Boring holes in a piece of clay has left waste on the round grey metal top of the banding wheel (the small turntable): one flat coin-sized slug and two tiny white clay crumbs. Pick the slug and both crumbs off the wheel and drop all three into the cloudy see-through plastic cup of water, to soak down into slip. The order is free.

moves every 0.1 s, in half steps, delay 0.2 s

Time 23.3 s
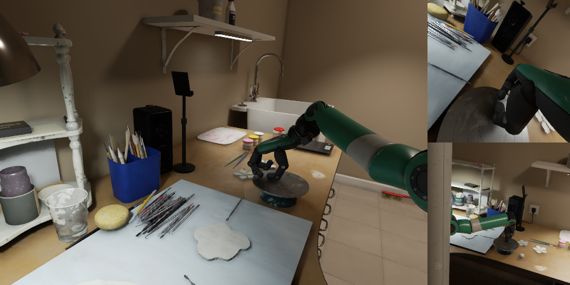C519 R549600443496600503414495551000t524543633i527573635m509554593

hold
Rt500504500i500495500
hold
Rt500504500
Rt500504500i500495500
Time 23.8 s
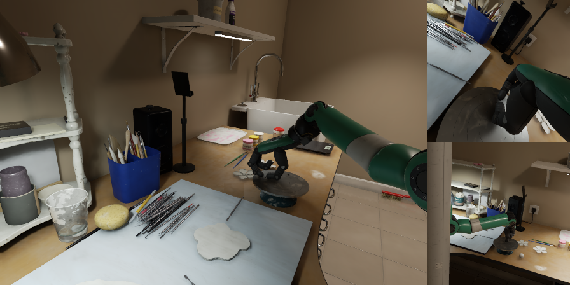C519 R549600443496600503414495551000t524546633i527570635m509554593

R501498497
R501490497t500503500
R500482500t500501499i500499499
R501476504t500502499i500498499m500500497
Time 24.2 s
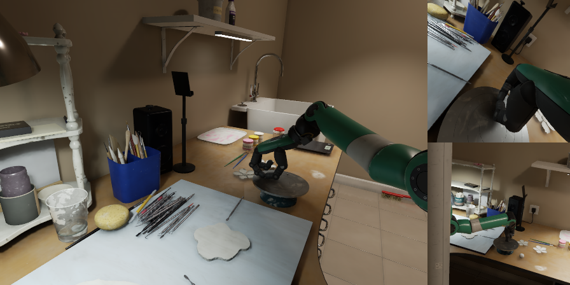C519 R550599443496600503414495551000t524549633i528566636m509554593

R502470506m500499496
R505466509
R507472508m500500496
hold
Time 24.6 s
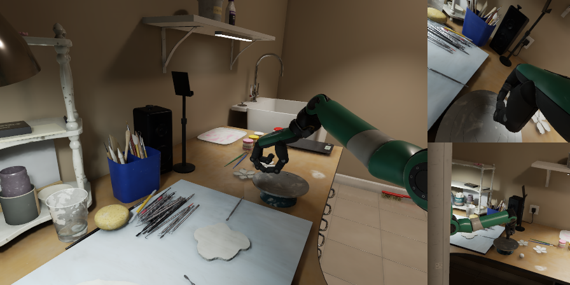C519 R550593444496600503414495551000t524549633i528566636m509554590

hold
Rm500500498
hold
R487492493
R467480481501500502500
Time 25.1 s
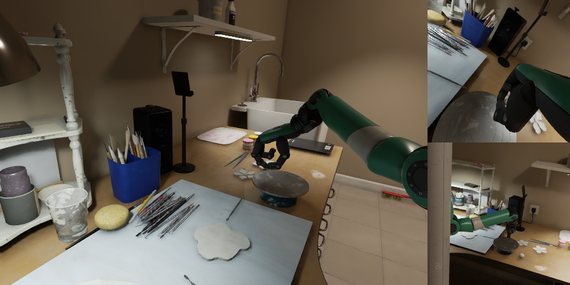C519 R551591445496600503414495551000t524549633i528566636m509554586

R446474467503498501500
R427472456503498501500
R416476447503498503500
R412484446503496503500
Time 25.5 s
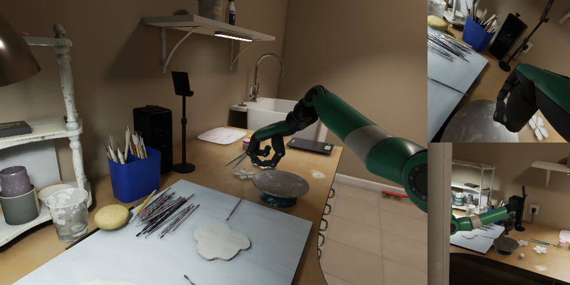C519 R542587439495600504414494551000t524549633i528566636m509554585

R412492446503496503500
R412492446503496503500
R411492444
R411496444501498504500
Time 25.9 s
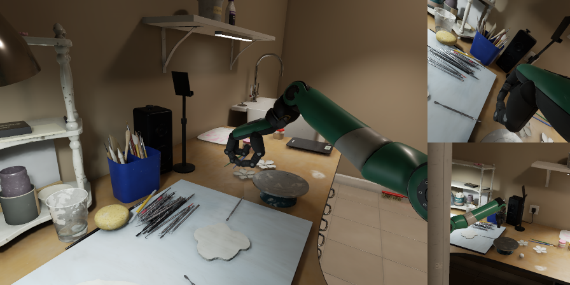C519 R522583427494600506413491549000t524549633i528566636m509554585

R410494446504496505500
R412494446
R412494446503496503500
R412492446503496503500
